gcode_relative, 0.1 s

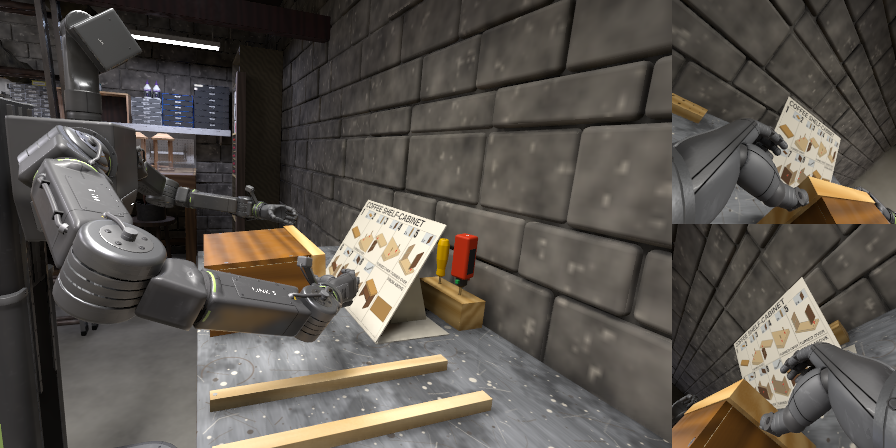R 543 -229 147, -1 99 -12, 100 1 6, 55, tips 12 6 104, 18 73 105, 3 73 106, -11 74 102, -23 75 92. L 535 227 197, 2 -99 -12, -100 -1 -6, 55, tips 13 -6 105, 18 -73 105, 4 -73 105, -10 -73 102, -23 -76 92. Base. Camera 285 -950 406, 34 92 -19, 94 -33 5

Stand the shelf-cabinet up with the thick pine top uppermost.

T1 G91 G1 X-0.2 Y0.9 Z-8.3 A0.0 B0.0 C0.0 S54.6
T2 G91 G1 X0.0 Y-0.1 Z-9.4 A0.0 B0.0 C0.0 S54.4
